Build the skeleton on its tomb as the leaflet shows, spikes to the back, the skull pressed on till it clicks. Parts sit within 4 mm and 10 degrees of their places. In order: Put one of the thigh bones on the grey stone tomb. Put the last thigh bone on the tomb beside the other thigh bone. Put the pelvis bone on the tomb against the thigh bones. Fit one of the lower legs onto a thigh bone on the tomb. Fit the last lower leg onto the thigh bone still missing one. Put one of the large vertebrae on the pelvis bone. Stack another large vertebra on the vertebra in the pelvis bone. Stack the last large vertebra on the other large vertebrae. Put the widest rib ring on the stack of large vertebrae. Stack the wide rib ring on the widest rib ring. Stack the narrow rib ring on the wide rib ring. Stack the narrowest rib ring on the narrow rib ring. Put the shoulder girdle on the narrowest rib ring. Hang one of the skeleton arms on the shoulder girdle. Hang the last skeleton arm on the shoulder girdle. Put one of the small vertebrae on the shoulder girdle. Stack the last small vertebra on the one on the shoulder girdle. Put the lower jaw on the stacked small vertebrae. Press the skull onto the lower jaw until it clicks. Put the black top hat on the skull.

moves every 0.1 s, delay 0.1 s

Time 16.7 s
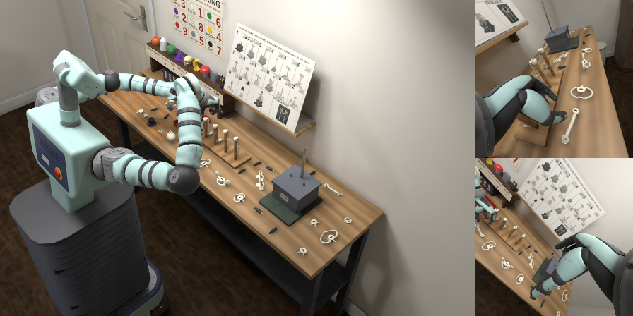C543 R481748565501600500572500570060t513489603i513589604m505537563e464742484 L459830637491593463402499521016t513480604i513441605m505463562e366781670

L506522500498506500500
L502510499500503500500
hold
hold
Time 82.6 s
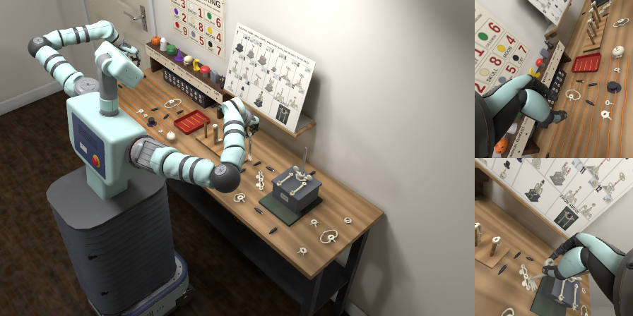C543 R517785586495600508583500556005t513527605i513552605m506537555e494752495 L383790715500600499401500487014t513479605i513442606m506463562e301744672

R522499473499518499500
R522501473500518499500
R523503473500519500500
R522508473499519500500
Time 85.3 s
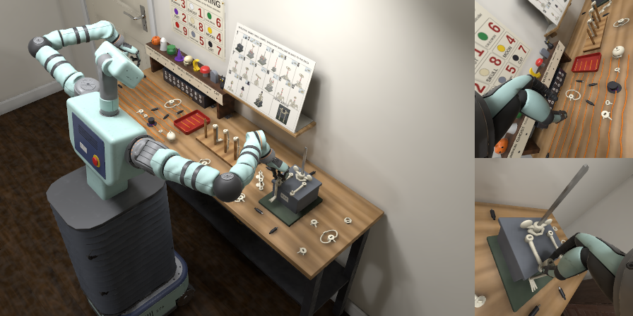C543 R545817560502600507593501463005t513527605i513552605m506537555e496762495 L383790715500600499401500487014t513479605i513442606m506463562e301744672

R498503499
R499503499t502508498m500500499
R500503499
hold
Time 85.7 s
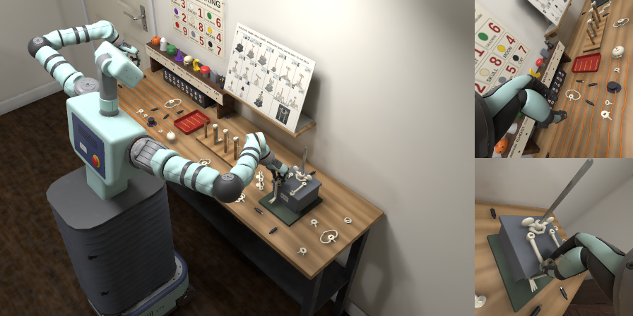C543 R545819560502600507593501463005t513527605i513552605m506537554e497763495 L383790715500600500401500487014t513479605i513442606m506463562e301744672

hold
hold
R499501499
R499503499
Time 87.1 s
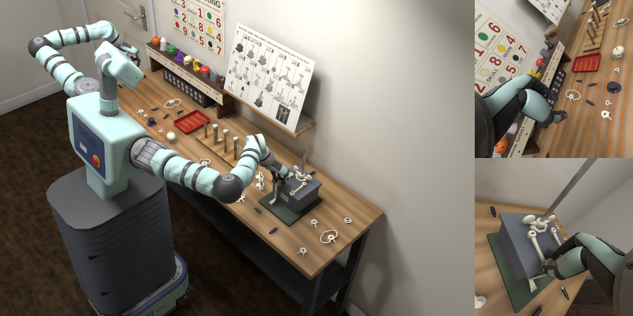C543 R545821560502600507593501463005t513527605i513552605m506537554e497764496 L383790715500600500401500487014t513479605i513442606m506463562e301744672

Rt500506498i500495499
Rt500502500i500498500
Rt500499500i500501500
Rt500499500
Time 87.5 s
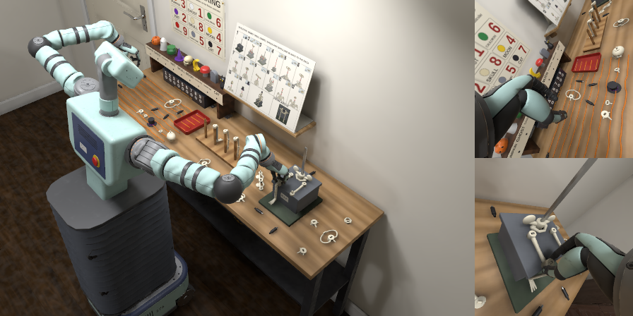C543 R545821560502600507593501463005t513527605i513553605m506537554e497764496 L383790715500600500401500487014t513479605i513442606m506463562e301744672

Rt500498500i500502500
Rt500498500i500503500
Rt501496500i500504500
Ri500502500m500500502
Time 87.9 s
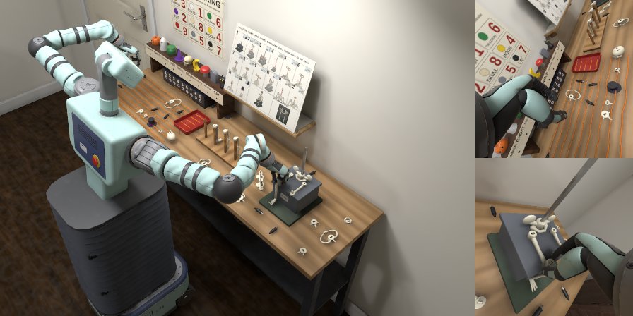C543 R545821560502600507593501463009t513524605i513555605m506537554e497764496 L383790715500600499401500487014t513479605i513442606m506463562e301744672

Rt500498500m500499505
Rm500500505
R499497499m500500503
R499490499500498500500m500500502
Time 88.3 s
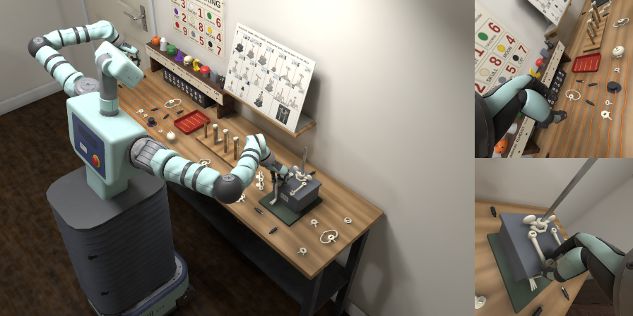C543 R545821560502600507593501463012t513521605i513557605m506536558e497764496 L383790715500600500401500487014t513479605i513442606m506463562e301744672

R499482500500495500500
R499476500500490500500m500500502
R499472499500485500500t500499500i500502500
R498471500500483500500t500498500m499500502
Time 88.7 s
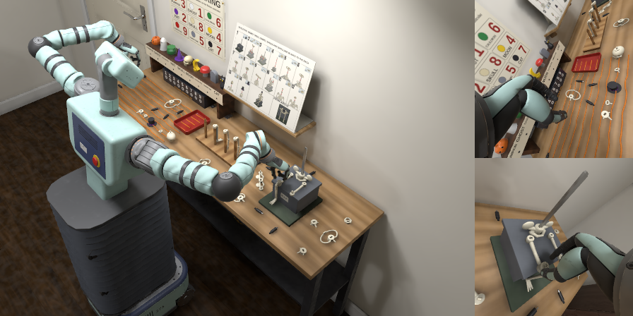C543 R545814560501600507596501472012t513521605i513557605m506536560e495759494 L383790715500600499401500487014t513479605i513442606m506463562e301744672

R497473503501483500500i500502500
R493479509501483500500
R489486514500483500500
R487491517500483500500
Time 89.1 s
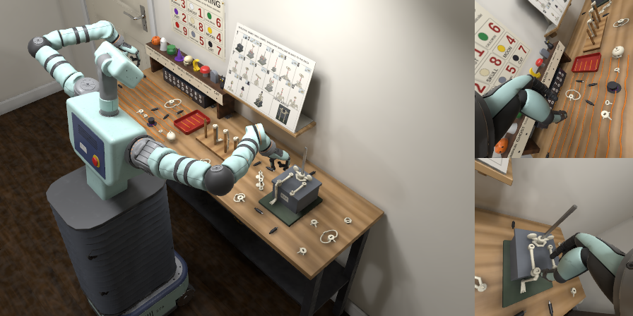C543 R543804562499600507600501498015t513520605i513559605m505536562e490750491 L383790715500600500401500487014t513479605i513442606m506463562e301744672

R485494518501483500500
R485495518501482500500
R485496518501482501500
R485498518501482501500
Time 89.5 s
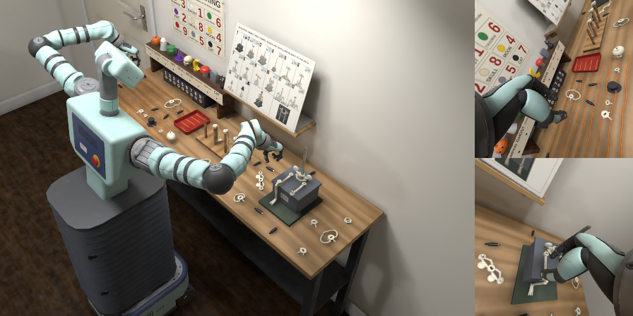C543 R537801571498600507597500525015t513519605i513559605m505536562e490749491 L383790715500600499401500487014t513479605i513442606m506463562e301744672

R486499518500482500500
R486500518500482500500
R486500518501482500500
R486500518501482500500
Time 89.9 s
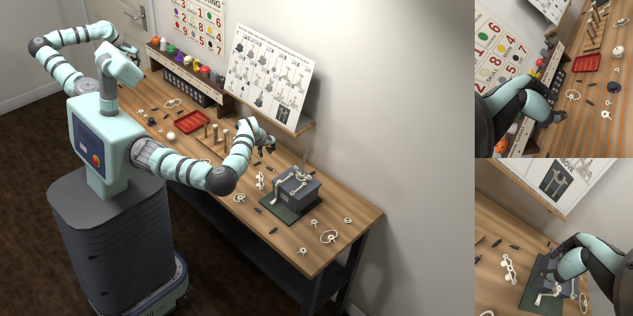C543 R531801579496600506586501551015t513519605i513559605m505536562e492753493 L383790715500600500401500487014t513479605i513442606m506463562e301744672

R486501517501482500500
R486501517501482500500
R486500517500482501500
R487500516500482501500
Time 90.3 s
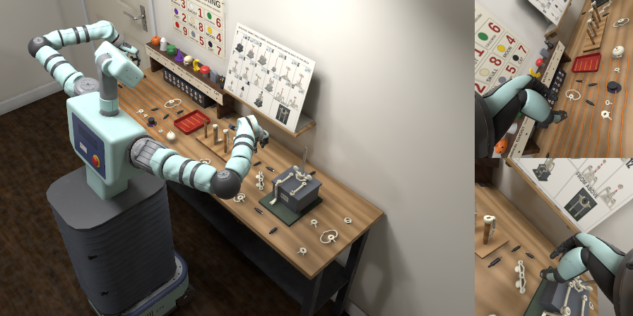C543 R525802587494600505569500573015t513519605i513559605m505536562e496759495 L383790715500600500401500487014t513479605i513442606m506463562e301744672

R487501516501482500500
R487501517501483500500
R486500517500483500500
R486501517500482500500
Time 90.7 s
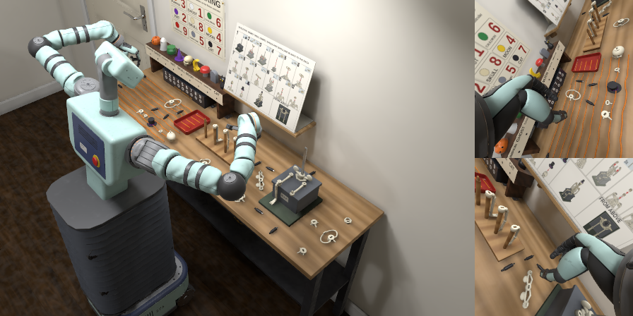C543 R519803595493600503546500589015t513519605i513559605m505536562e500766500 L383790715500600500401500487014t513479605i513442606m506463562e301744672

R487501517501482500500
R486500516501482501500
R486500516500482501500
R487501517500482500500
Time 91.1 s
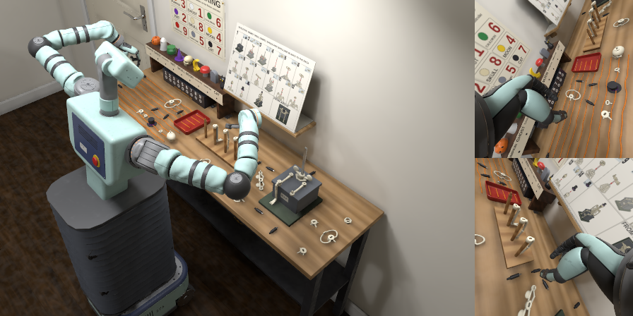C543 R514803603492600501520500598015t513519605i513559605m505536562e504773508 L383790715500600500401500487014t513479605i513442606m506463562e301744672

R487501517501482500500
R486500517501482500500
R486500517500483500500
R486501517500483500500
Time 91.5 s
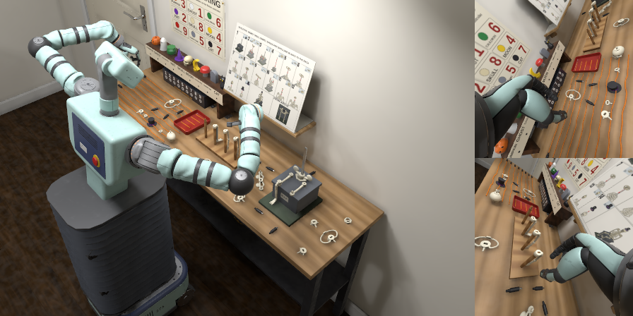C543 R508804611492600499491500600015t513519605i513559605m505536562e507779518 L383790715500600500401500487014t513479605i513442606m506463562e301744672

R486500517501482500500
R486500517501482500500
R485501517500482500500
R485501518500482500500
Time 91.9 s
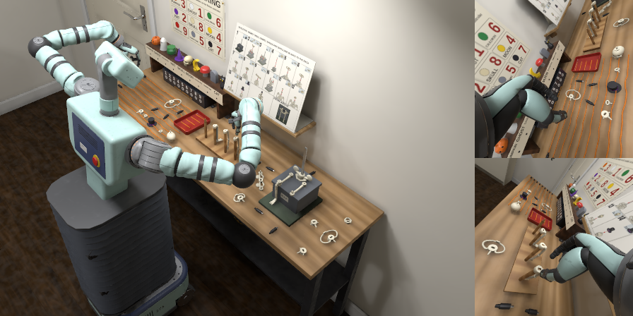C543 R502805619492600497464500593015t513519605i513559605m505536562e509782530 L383790715500600500401500487014t513479605i513442606m506463562e301744672

R485500518501483500500
R485501518501483500500
R485501519500482500500
R485501519500482500500
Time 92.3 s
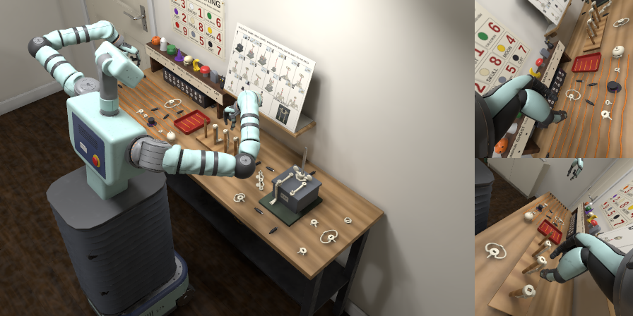C543 R495806628493600495440500580015t513519605i513559605m505536562e509784544 L383790715500600500401500487014t513479605i513442606m506463562e301744672

R484500519500483500500
R483501520500483500500
R483501521501482500500
R484501520501483500500
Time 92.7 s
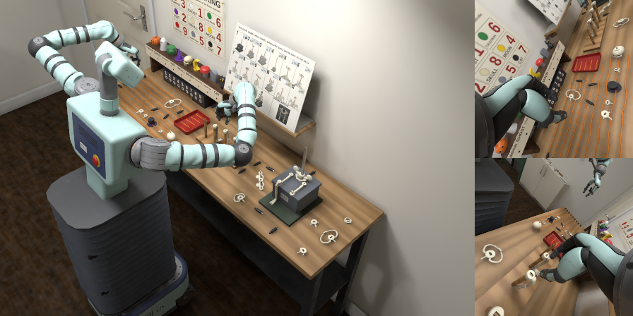C543 R488807637495600493420500560015t513519605i513559605m505536562e506784559 L383790715500600500401500487014t513479605i513442606m506463562e301744672

R485501518500485499500
R488500514500489499500
R492499509501493500500
R496498503
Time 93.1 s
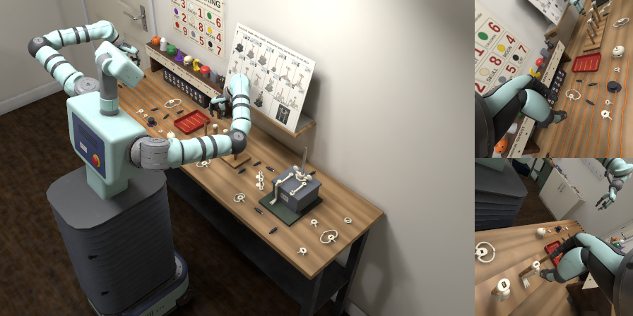C543 R482808646497600491408500540015t513519605i513559605m505536562e501782573 L383790716500600499401500487014t513479605i513442606m506463562e301744672

L500498498
hold
R500499498500500500500
hold
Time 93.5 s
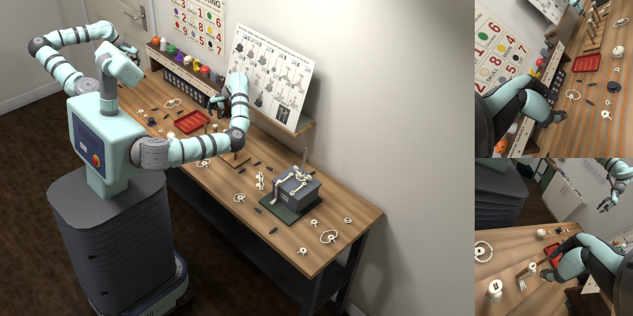C543 R481808647497600492407500538015t513519605i513559605m505536562e500782574 L383790715500600499401500487014t513479605i513442606m506463562e301744672

hold
hold
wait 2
R499505496
R497512493
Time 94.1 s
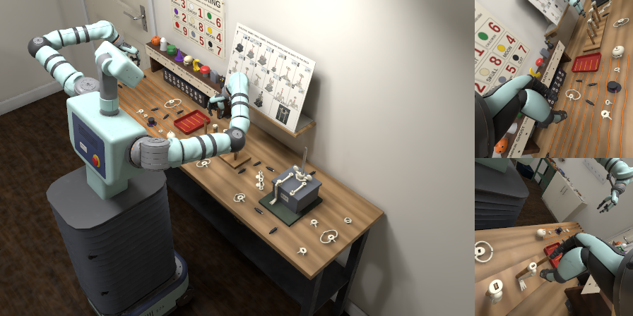C543 R481809647497600492407500538015t513519605i513559605m505536562e500782574 L383790715500600499401500487014t513479605i513442606m506463562e301744672

R497515491
R498516491
R498514494
R499511497
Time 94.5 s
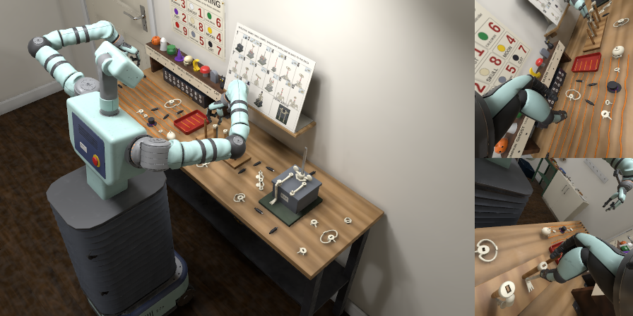C543 R480816644497600492407500538015t513519605i513559605m505536562e501787571 L383790715500600499401500487014t513479605i513442606m506463562e301744672

R500508499
R500506499
hold
R500500498
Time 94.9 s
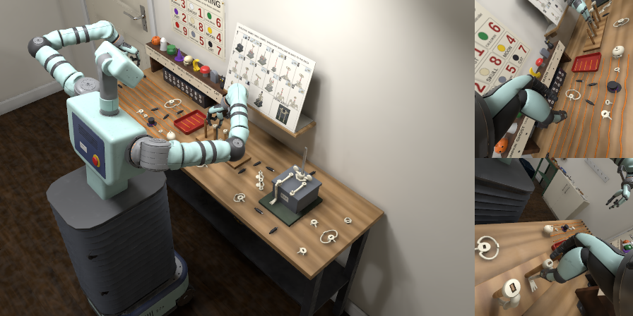C543 R480820644497600492407500538015t513519605i513559605m505536562e500790570 L383790716500600499401500487014t513479605i513442606m506463562e301744672

Rt500505500i500497500
Rt500507500i500495500
Rt500507500i500495500
Rt500506500i500494500
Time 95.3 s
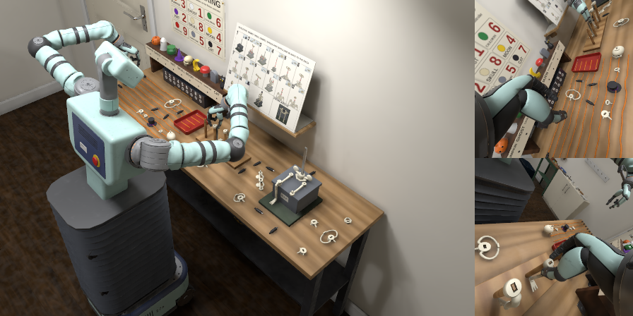C543 R480820644497600492407500538008t513525605i513555606m505536562e500790570 L383790715500600499401500487014t513479605i513442606m506463562e301744672

Rt500506500i500494500
Rt500501499i500496500
Rt500506498i500495498
Rt500509497i501493497m500500498
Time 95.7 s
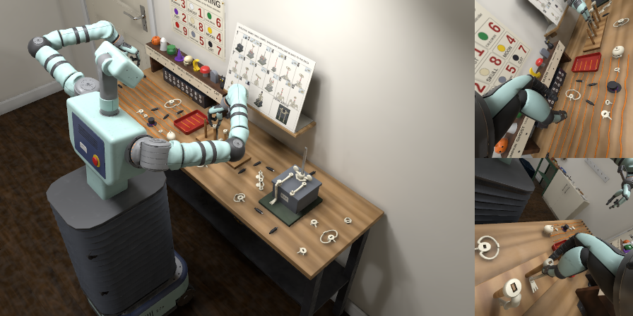C543 R480820644497600492407500538006t513526605i513553606m505536562e500790570 L383790715500600499401500487014t513479605i513442606m506463562e301744672

Rm501500497
Rt501509498i501493498
Rm500500497
Rm500500497
hold
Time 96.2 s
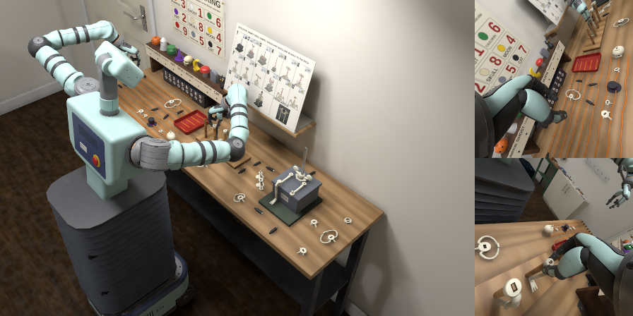C543 R480820644497600492407500538004t513527605i513553605m506536559e500790570 L383790715500600499401500487014t513479605i513442606m506463562e301744672

R499497499500501500500i501492498m500500497
R499489499500502500500
R500480499500503500500
R502472500500508500500e503489499
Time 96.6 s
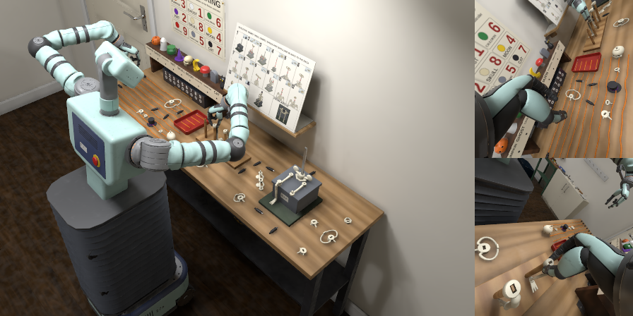C543 R480819644497600492408500539004t513527605i513552605m506536555e500789570 L383790715500600499401500487014t513479605i513442606m506463562e301744672

R504466502500514500500
R504463502500517500500
R505463501501517500500
R506465498501517500500
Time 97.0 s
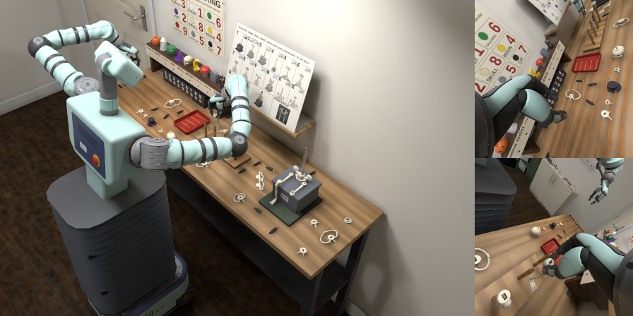C543 R481805645495600492417500556004t513527605i513552605m506536555e503783569 L383790715500600499401500487014t513479605i513442606m506463562e301744672

R508467493500518500500
R510472485500518500500
R511478478500518500500
R511483473500517500500
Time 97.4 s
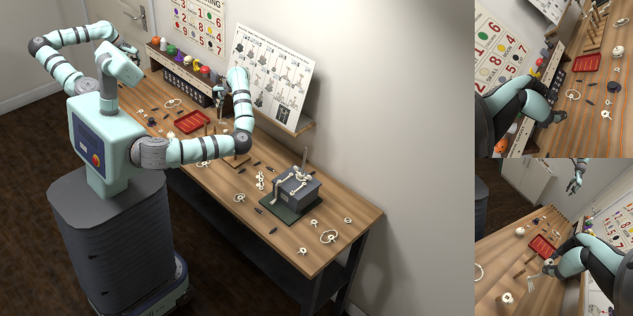C543 R485791643494600495435500576004t513527605i513552605m506536555e507774561 L383790716500600499401500487014t513479605i513442606m506463562e301744672

R511488471500517500500
R511492471500518501500
R510494470500518501500
R510496470499517500500
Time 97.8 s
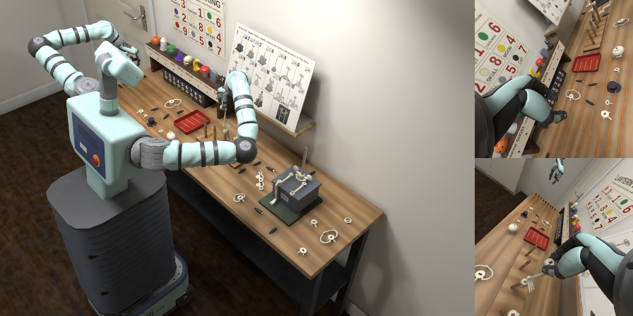C543 R489785631493600497459500591004t513528605i513552605m506536555e510771545 L383790715500600499401500487014t513479605i513442606m506463562e301744672

R510497471499517500500
R509497471500518500500
R509498471500518500500
R510499471500518501500
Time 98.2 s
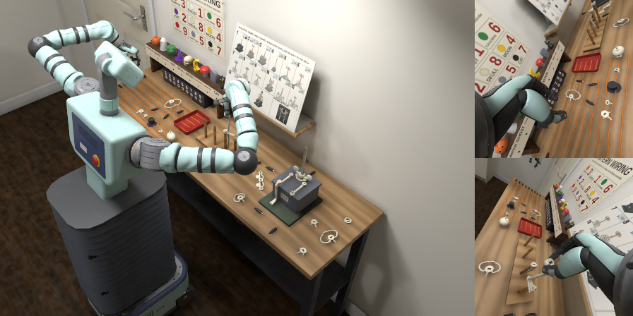C543 R494785618492600499486500599004t513528605i513552605m506536555e509766527 L383790715500600499401500487014t513479605i513442606m506463562e301744672

R510500472499518501500
R510500473499517500500
R511501473500517500500
R512502473500518500500
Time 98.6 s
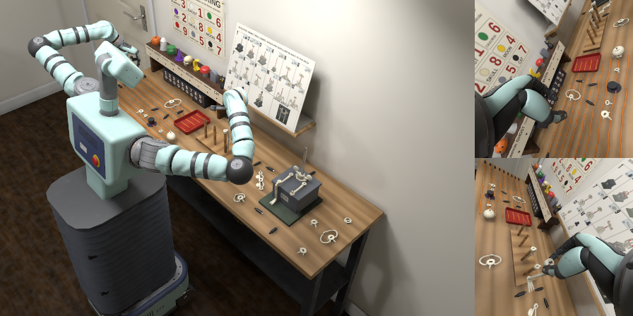C543 R498785606492600501513500599004t513528605i513552605m506536555e505761511 L383790715500600499401500487014t513479605i513442606m506463562e301744672

R512502473499518500500
R513503474499518500500
R514503475500518500500
R514504476500518500500
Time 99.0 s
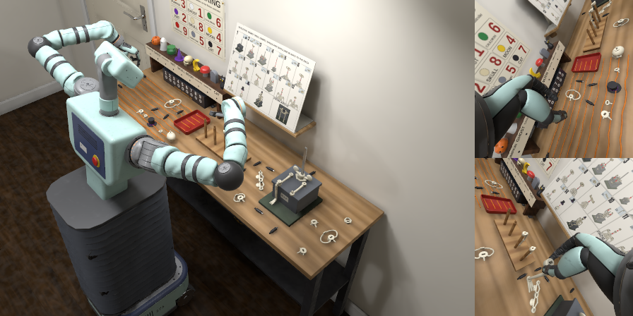C543 R504787594492600503540500591004t513528605i513552605m506536555e496752498 L383790715500600499401500487014t513479605i513442606m506463562e301744672

R515505476499518500500
R515506476499518500500
R516506477500518499500
R517507477500518499500
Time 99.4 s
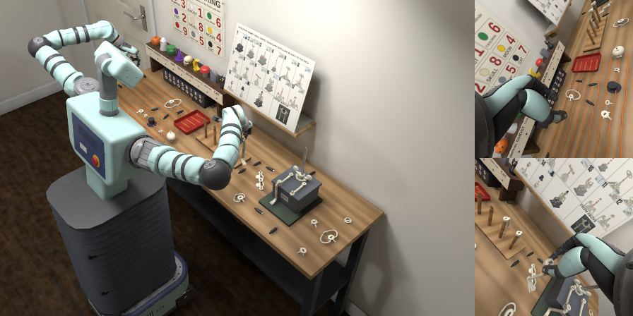C543 R511790584493600505564501577004t513528605i513552605m506536555e487743490 L383790715500600499401500487014t513479605i513442606m506463562e301744672

R517508478500517500500
R518509479499518500500
R519509479499518500500t499509498m500501499
R519510480500518499500
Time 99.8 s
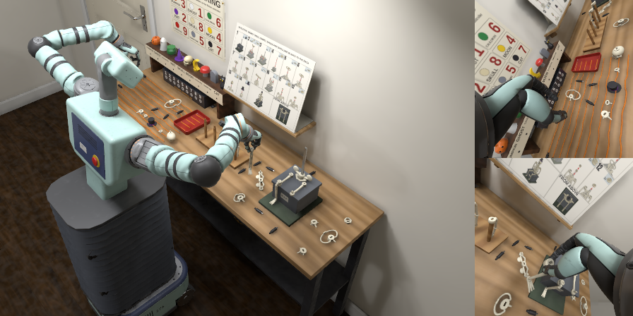C543 R519794574495600507583501556004t513528605i513552605m506536555e481737488 L383790715500600499401500487014t513479605i513442606m506463562e301744672

R520511480500518499500
R520511480499518500500
R520511480499518500500t501508497
R521512481500518499500
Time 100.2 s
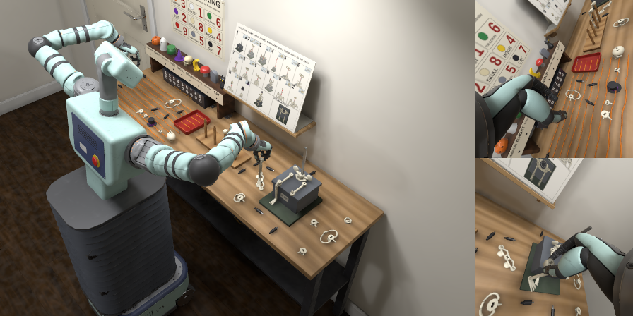C543 R528799566497600508595501531004t511528605i513553606m506537554e480736488 L383790715500600499401500487014t513479605i513442606m506463562e301744672

R522513480500518499500
R522513479499518500500
R523513479499518500500
R523513479500518499500
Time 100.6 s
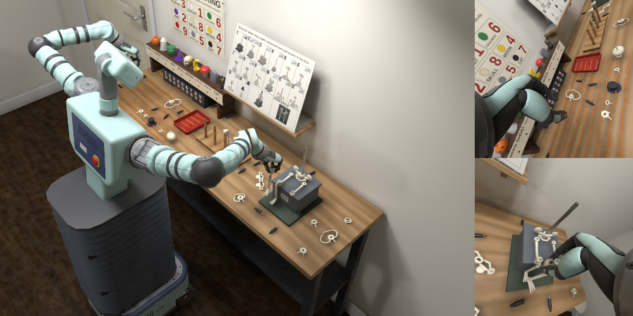C543 R538805557499600508600501503004t512528605i513553606m506537554e483739489 L383790715500600499401500487014t513479605i513442606m506463562e301744672

R524513479500518499500
R523514479499517500500
R521513480499515500500
R516509485500511500500t502508498
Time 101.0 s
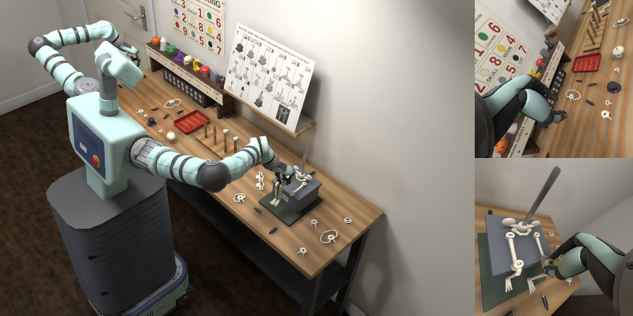C543 R549812548501600508597501476004t512528605i513553606m506537554e487745490 L383790715500600500401500487014t513479605i513442606m506463562e301744672

R511506490500508499500
R505502495
R501499498
hold
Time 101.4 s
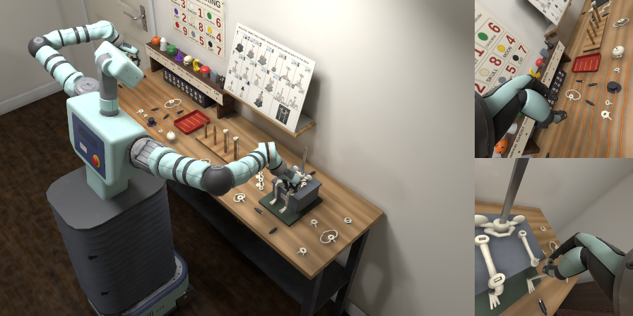C543 R555815543502600507593501464005t512528605i513553605m506537554e489749490 L383790715500600500401500487014t513479605i513442606m506463562e301744672

hold
hold
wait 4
R501499505498498500500
R502500510496496499500
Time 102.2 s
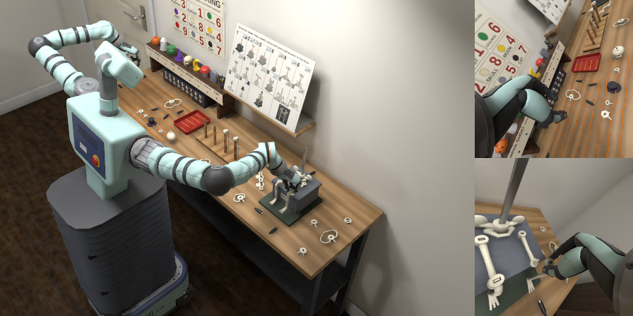C543 R555815543503600507593500464005t513528605i513553605m506537554e489749490 L383790715500600500401500487014t513479605i513442606m506463562e301744672

R503502510497496498500
R502503508498497499500
R500503503499499499500
R499503500
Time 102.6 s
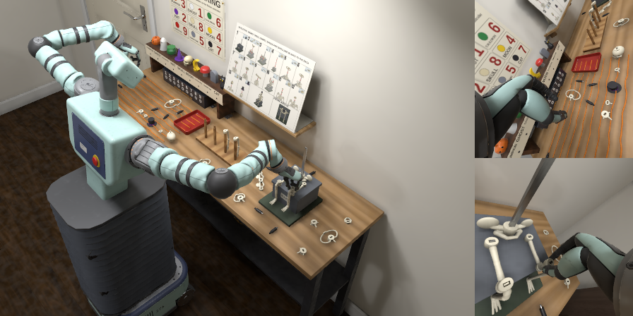C543 R556816547504600502595497469005t513528605i513553605m506537554e492755492 L383790715500600499401500487014t513479605i513442606m506463562e301744672

R499504499
R499503499
R499503500
R499503500
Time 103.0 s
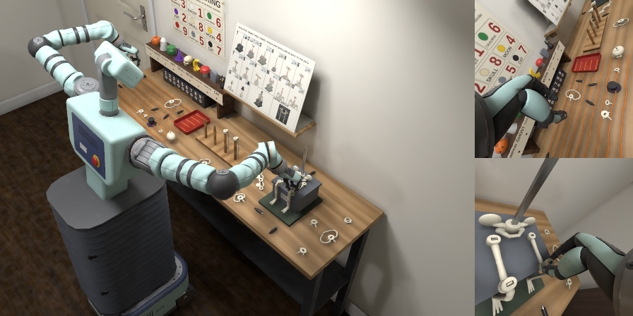C543 R556819547504600502595497469005t513528605i513553605m506537554e493756492 L383790715500600500401500487014t513479605i513442606m506463562e301744672

hold
hold
hold
hold
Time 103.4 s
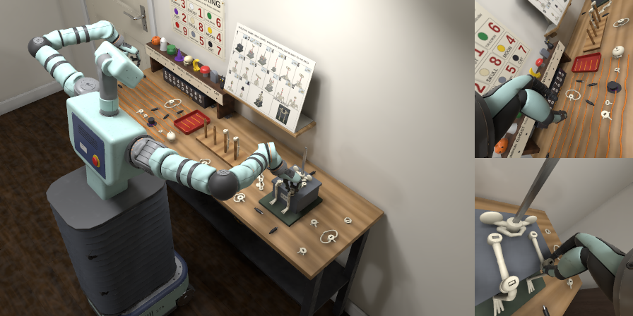C543 R556819547504600503595497469005t513528605i513553605m506537554e493756492 L383790715500600500401500487014t513479605i513442606m506463562e301744672

R500501499
R500503499
R499502499
hold
hold
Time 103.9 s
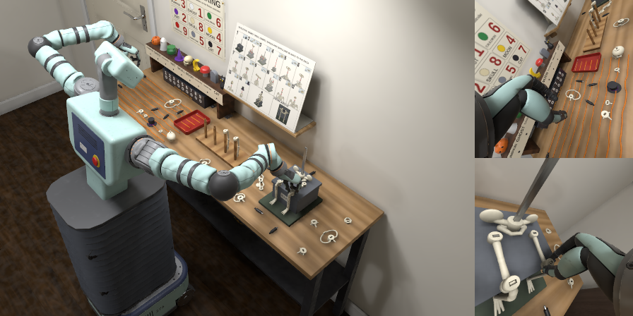C543 R556821547504600503595497469005t513528605i513553605m506537554e493757492 L383790715500600500401500487014t513479605i513442606m506463562e301744672

Rt501506498i501494498
R500499499t500502500i500498500
Rt500499500i500501500
Rt500499500i500501500
Rt500498500i500502500
Rt500498500i500503500
Rt500495500i500505500m500500501
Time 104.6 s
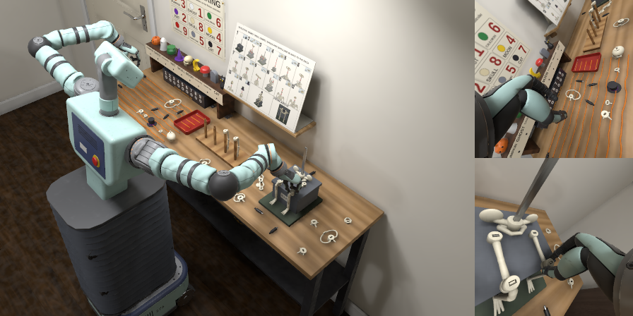C543 R557821547504600503595497469008t512525605i513555606m506537554e493757492 L383790715500600499401500487014t513479605i513442606m506463562e301744672

Ri500503500m500498503
Rm500499506
Rm500499506
R499497499m500501505
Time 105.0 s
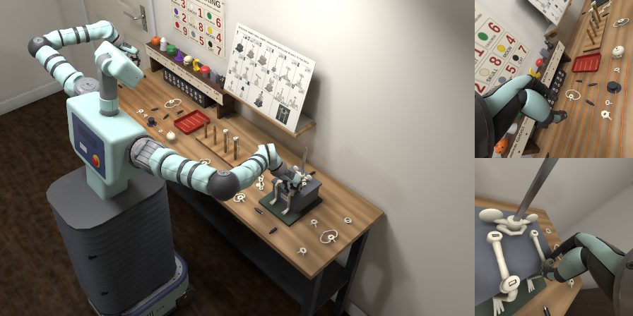C543 R557821547504600503595497469013t512521605i513558606m506536557e493757492 L383790715500600500401500487014t513479605i513442606m506463562e301744672

R499489499500498500500m500500502
R499479499501495500500m500501502
R499470500502490500500
R499466500502487500500t500498500i500501500
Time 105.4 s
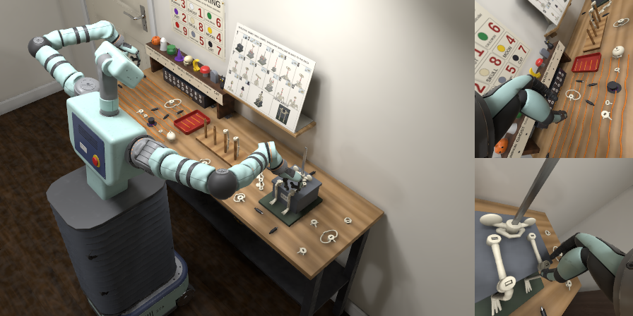C543 R557816547504600503596497473014t512521605i513558606m506536561e492754491 L383790715500600500401500487014t513479605i513442606m506463562e301744672

R496470501502487500500t500495500i500504500
R492477504502488500500
R486483510502486500500
R481487515502484500500
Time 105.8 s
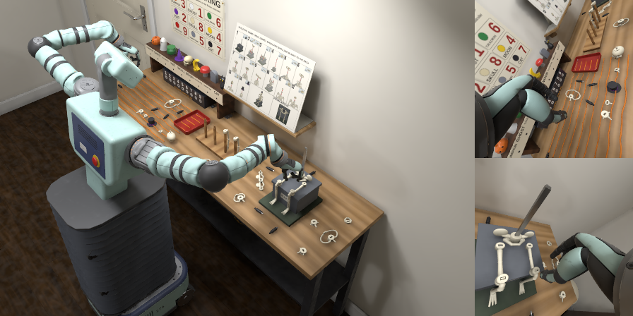C543 R554803549503600507600497495020t512517605i513561606m506537562e484741489 L383790715500600500401500487014t513479605i513442606m506463562e301744672

R477490517503484501500
R475493518503483501500
R475496519503482501500
R476498519503482502500
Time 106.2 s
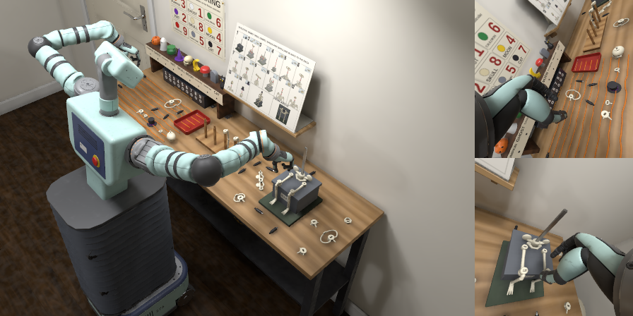C543 R545800556501599510598497517021t512516605i513562606m506537562e481737488 L383790715500600499401500487014t513479605i513442606m506463562e301744672

R476499519503483502500
R475500519503483502500
R474501519503482502500
R475501519502482502500
